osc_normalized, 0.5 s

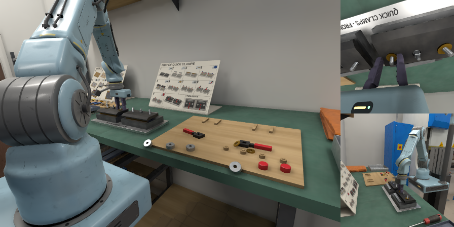R 485 344 73, 0 0 -100, 0 100 0, 31. Base. Camera -61 -343 267, 79 55 -28, 56 -83 -6

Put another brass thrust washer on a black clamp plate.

[-0.006, -0.054, 0.179, 0.000, 0.000, 0.000, 0.13, 0.000, 0.000, 0.000]
